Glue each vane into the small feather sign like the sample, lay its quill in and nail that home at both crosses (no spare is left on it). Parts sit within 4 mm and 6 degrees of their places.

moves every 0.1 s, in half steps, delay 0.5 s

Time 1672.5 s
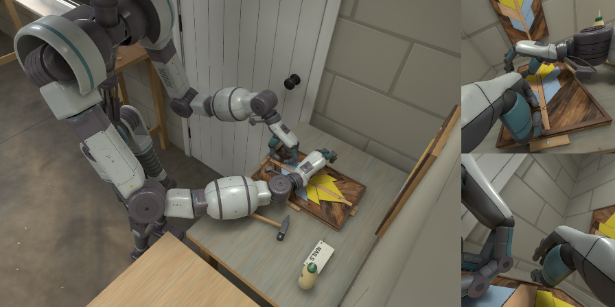C547 R600743465567555550552417521020t522538653i534578655m509578654e440733411 L560757478496598479413507548004t524459633i527424635m508446593e457751565

L501500502
L499500504
L497502505
L495502506
L495502506
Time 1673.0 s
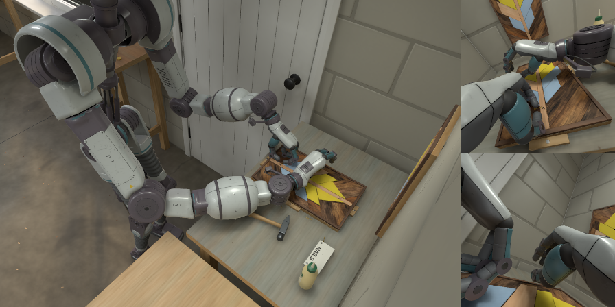C547 R600743465567555550552417521020t522538653i534578655m509578654e440733411 L560758478496598479413507548004t524459633i527424635m508446593e457751565

L495502504
L497502503
L497502503t500501501
L495502504
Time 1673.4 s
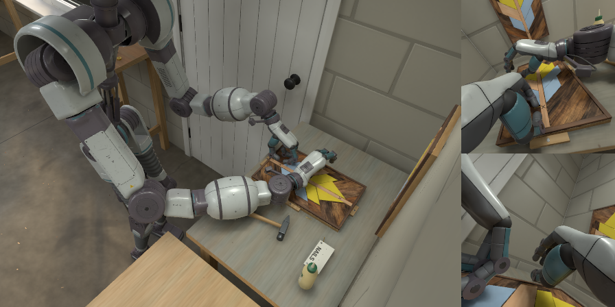C547 R600743465567555550552417521020t522538653i534578655m509578654e440733411 L559758479496598479413507548003t524459633i527424635m508446593e456751566

L495502504
Lt499502502
hold
Lt499503502
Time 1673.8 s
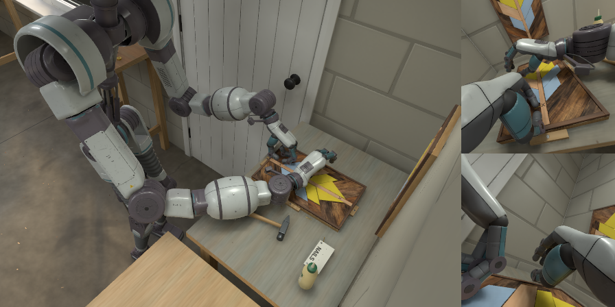C547 R600743465567555550552417521020t522538653i534578655m509578654e440733412 L559758480496598479413507548003t525458632i527424635m508446593e455751567

hold
Lt499504502
L502500499502494501500
L503498497503488503500
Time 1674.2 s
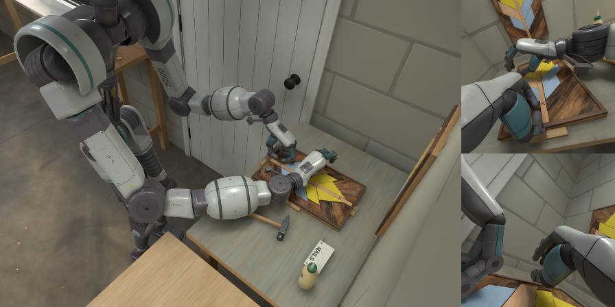C547 R599743465567555550552417521020t522538653i534578655m509578654e440733412 L558758480496598479413506548002t524457633i527424635m508446593e455751567

L503496495504486505500t500501500e508500485
L503496495506490505500e514496498
L505498494502494501500t502498499
L505500494
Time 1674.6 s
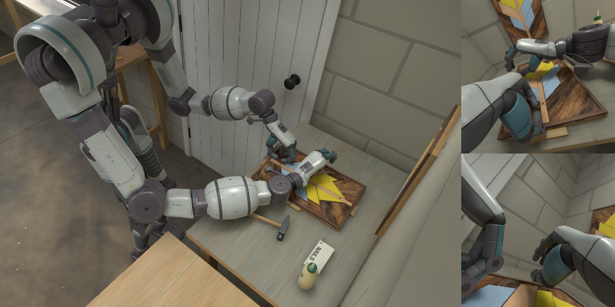C547 R599743465567555550552417521020t522538653i534578655m509578654e440733412 L558758480495598480412505547004t524460634i527424635m508446593e455751566

L503504495
L501502498
L502504499
L500506500
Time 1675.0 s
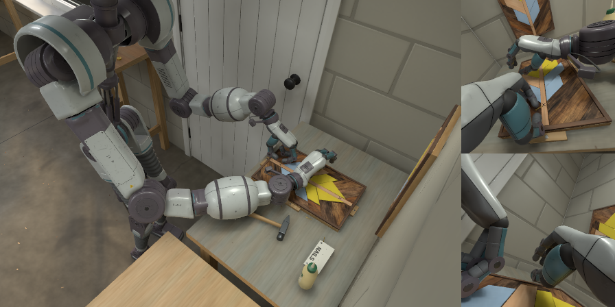C547 R600742465567554550552417521020t522538653i534578655m509578654e440732412 L559757479494598482408502540005t523461634i527424635m508446593e457751564

L500506500
hold
hold
Lt500498500i500503500
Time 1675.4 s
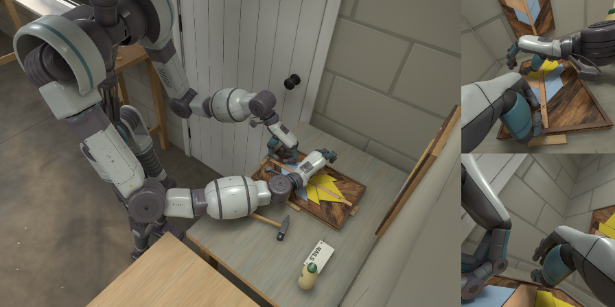C547 R600743465567555550552417521020t522538653i534578655m509578654e440732412 L559758479494598482408502540004t524459633i527424635m508446593e457751564

Lt500497500i501505500
L502504499t500497501
Lt500497501i501505500
Lt500497501i500505500
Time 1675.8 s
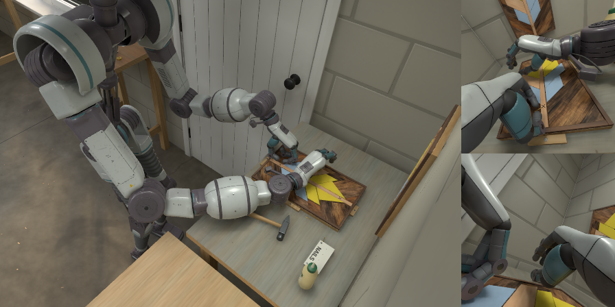C547 R599743465567555550552417521020t522538653i534578655m509578654e440732412 L559758479494598482408502540003t524459633i527424635m508446593e457751564

Lt500497500i500505500
Lt500497500
Lt500497500i500502500
Lt500497501
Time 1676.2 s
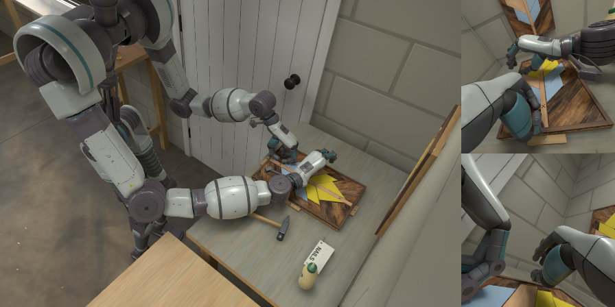C547 R599743465567555550552417521020t522538653i534578655m509578654e440732412 L559758479494598482408502540000t524456633i528430635m508446593e457751564

Lt500497501
Lt500501500
Lt500499499i501504498m500500498
Lt500498499i501505498m500501496
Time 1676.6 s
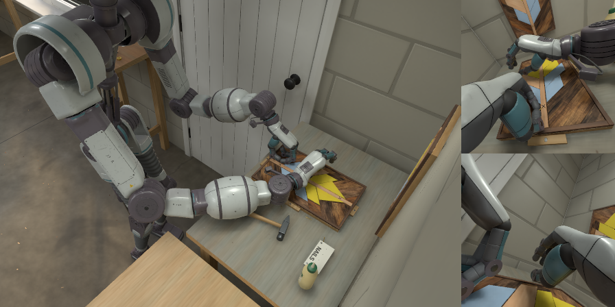C547 R599743465567555550552417521020t522538653i534578655m509578654e440732412 L559758479494598482408502540000t524452633i528434635m508446593e457751564

Lt500497499
Lm500500496
Lm500500496
Lm500500496
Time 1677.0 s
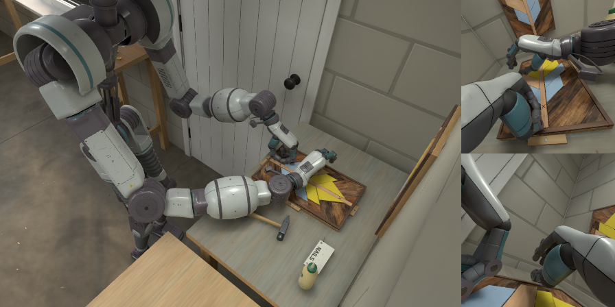C547 R599743465567555550552417521020t522538653i534578655m509578654e440732412 L559758479494598482408502540000t524452633i528434636m509446593e457751564

Lm500500496
L500502500m500500496
hold
L500500500m500499497
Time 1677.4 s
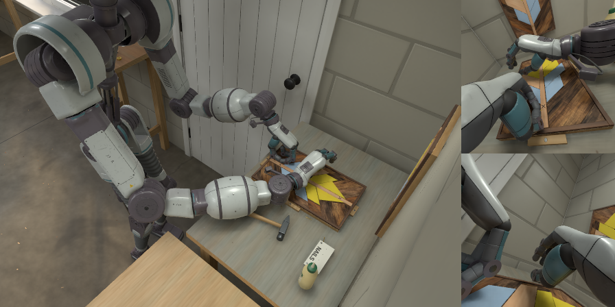C547 R599743465567555550552417521020t522538653i534578655m509578654e440732412 L559758479494598482408502540000t524452633i528436635m509446587e457751564

hold
L500498500t500499500i500501499m500499500
Lm500500503
L500498500
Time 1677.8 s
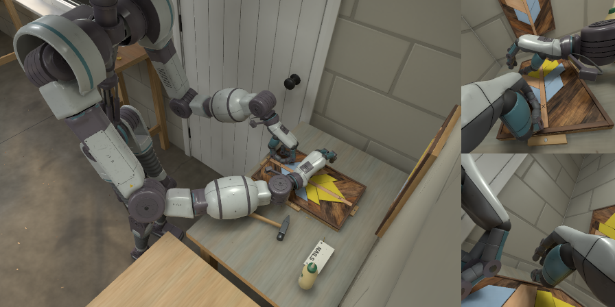C547 R600743465567555550552417521020t522538653i534578655m509578654e440732412 L559758479494598482408502540000t524451632i528436635m509446583e457751564

Lm500500503
hold
L500498500
hold
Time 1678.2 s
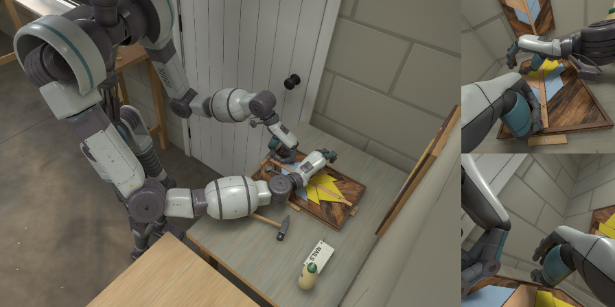C547 R600743465567555550552417521020t522538653i534578655m509578654e440732412 L559758479494598482408502540000t524451632i528436635m509445582e457751564

L500498500i500502499
L500498500
L500496500t500499500m500500499
L500494500
L500492500
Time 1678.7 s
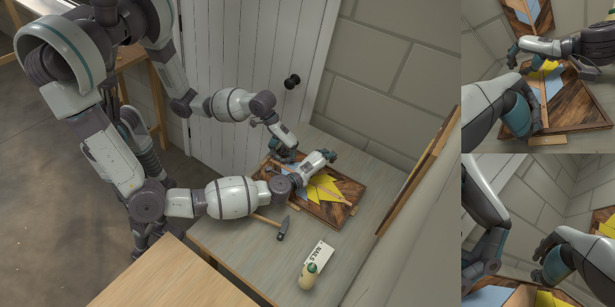C547 R600743465567555550552417521020t522538653i534578655m509578654e440732412 L559757479495598482408502540000t524450632i528436635m509445585e457751564

L500492500t501498499
L500490500i501503498
L500490500m500500499
L500492500
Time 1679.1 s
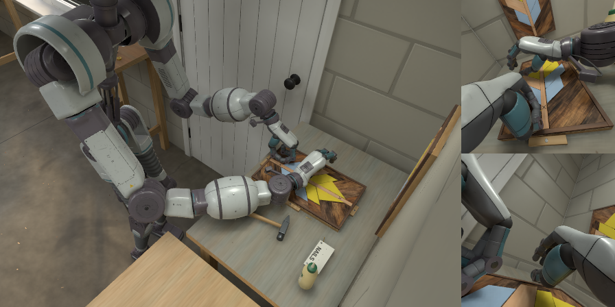C547 R600743465567555550552417521020t522538653i534578655m509578654e440732412 L559757479495598482408502540000t524450633i528436635m509445584e457751564

L500496500
Lm500500499
Lt500498499
hold
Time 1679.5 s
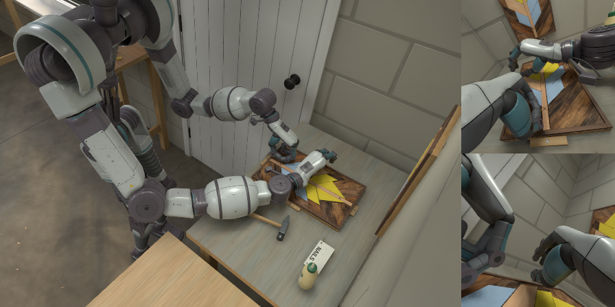C547 R600743465567555550552417521020t522538653i534578655m509578654e440732412 L559755479495598482408502540000t524450633i528436635m509445584e458751563

L498492501m500500499
L495478504
L493470504501502498500
L493474504502506493500t500497499
L492482502501510489500m500500499
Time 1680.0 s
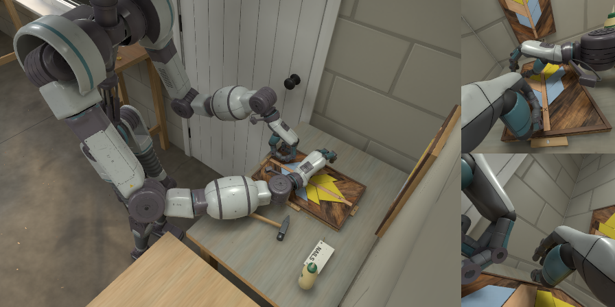C547 R600743465567555550552417521020t522538653i534578655m509578654e440732412 L559754479495598482408502540000t524450633i528436635m509445582e459751563

L492486502501514483500
L490486503501518477500
L491486505500520473500
L491488505500522473500
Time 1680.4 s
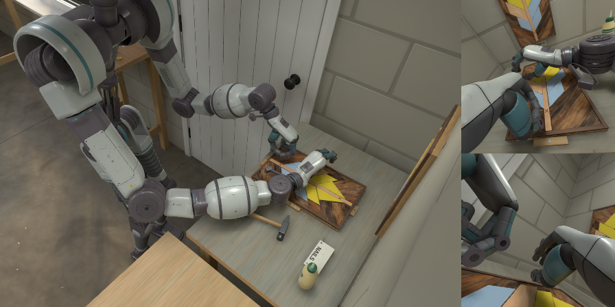C547 R600743465567555550552417521020t522538653i534578655m509578654e440732412 L558749479497598482409504541000t524450633i528436635m509445582e460750564

L491490505500522471500
L491490505500522471500
L488492503500522473500
L490492503500522473500
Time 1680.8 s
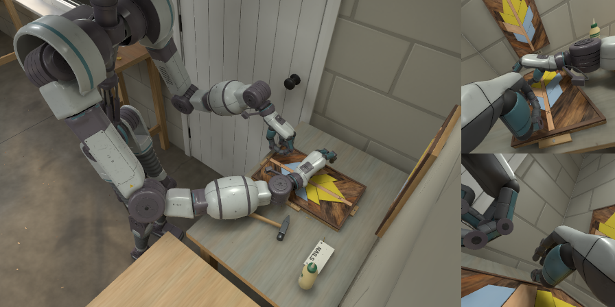C547 R600743465567555550552417521020t522538653i534578655m509578654e440732412 L557746480510598483417518552000t524450633i528436635m509445581e457749573

L491492505500522473500
L493494504500522471500
L493496504500522471500
L492496502500522473500
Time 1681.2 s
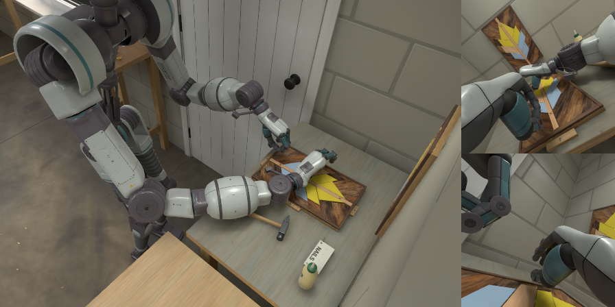C547 R600743465567555550552417521020t522538653i534578655m509578654e440732412 L556743481528594481432533565000t524450633i528436635m509445581e454747585

L494496502502522472500
L496498501500522473500
L496500501500522473500
L496502501500522473500
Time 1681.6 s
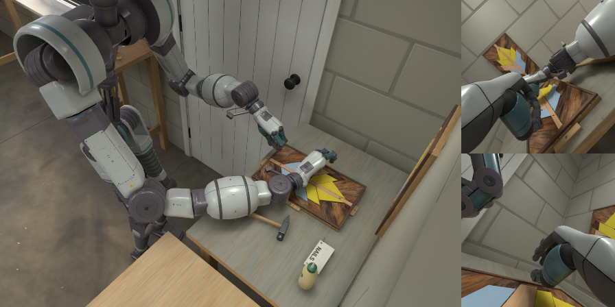C547 R600743465567555550552417521020t522538653i534578655m509578654e440732412 L555741481544587476452545575000t524450633i528436635m509445581e453742598

L496500501500522471500
L496500501500522471500
L498502499502522472500
L499502498501520477500
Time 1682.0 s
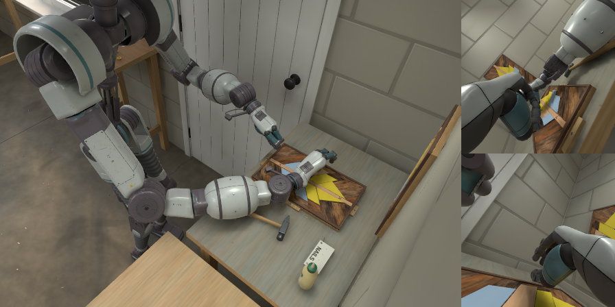C547 R600743465567555550552417521020t522538653i534578655m509578654e440732412 L554740481557577469475551582000t524450633i528436635m509445581e456734611

L500504500501516481500
L500504500501510489500
L500500500499504496500
hold
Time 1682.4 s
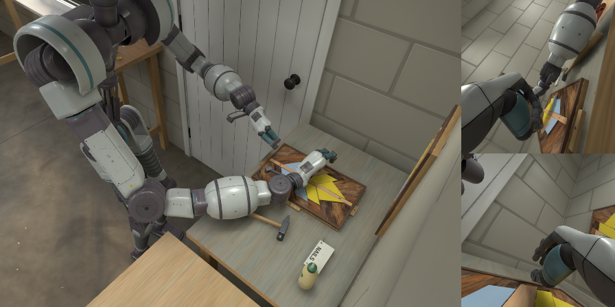C547 R599743465567555550552417521020t522538653i534578655m509578654e440732412 L554739481566564460499553585000t524450633i528436635m509445581e463724623

hold
hold
Le498504499
Le489514493
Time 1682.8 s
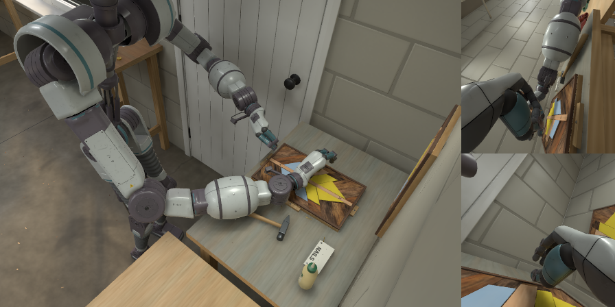C547 R600743465567555550552417521020t522538653i534578655m509578654e440732412 L554740480569558455511552584000t524450633i528436635m509445581e469717627

Le480522487
Le474526483
Le472528481
Le468530478
Le465534473
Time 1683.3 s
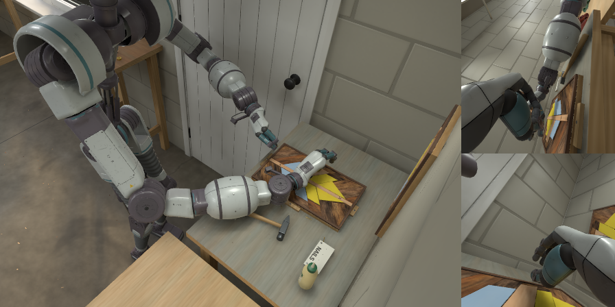C547 R600743465567555550552417521020t522538653i534578655m509578654e440733411 L554740481568558455511553584000t524450633i528436635m509445581e468718627

Le459538468
Le455542461
L499500498e450546452
Le444550444
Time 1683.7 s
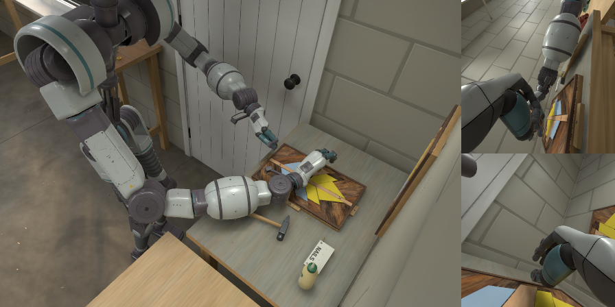C547 R600743465567555550552417521020t522538653i534578655m509578654e440733411 L554740481568558455511553584000t524450633i528436635m509445581e462724623

Le444548437
Le462532455
hold
hold
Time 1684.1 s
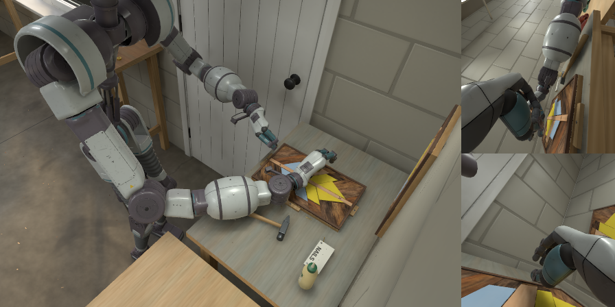C547 R600743465567555550552417521020t522538653i534578655m509578654e440733411 L554740481568558455511553584000t524450633i528436635m509445581e453732615

hold
hold
L499500498502506491500e519484523
L499502498502512485500
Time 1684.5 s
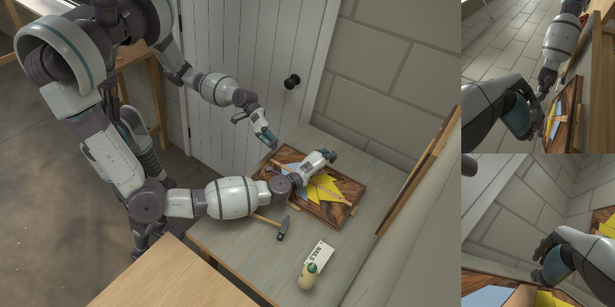C547 R599742465567554550552417521020t522538653i534578655m509578654e440732412 L554739480568557455511553584000t524450633i528436635m509445581e445739607

L502504499501516481500e564444567
L502508499501518477500e557452552
L504508499501520475500e523484514
L503510495501522475500
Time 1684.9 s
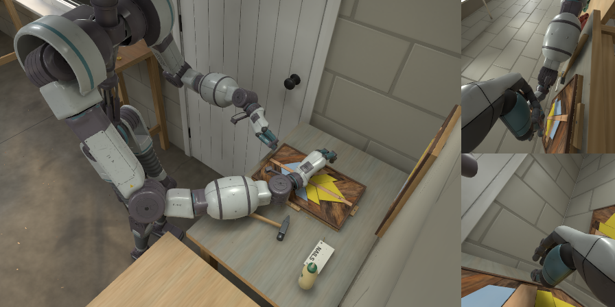C547 R600743465567555550552417521020t522538653i534578655m509578654e440733412 L554740480569557455512553584000t524450633i528436635m509445581e447738609

L503504491500522473500
L503508491502520472500
L508510493502520472500
L510512493500520473500
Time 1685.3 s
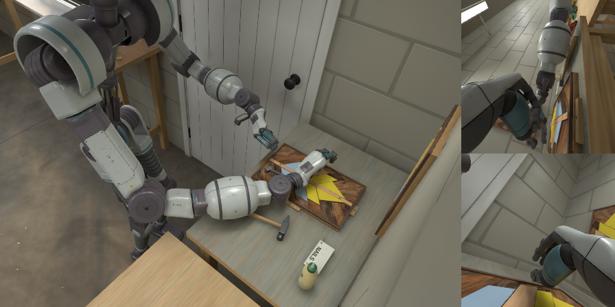C547 R600743466567555550552417521020t522538653i534578655m509578654e440733411 L554740480571547447530548583000t524450633i528436635m509445581e456730618

L510512491500522473500
L509510489502522472500
L509510489503520474500
L508512491502518479500
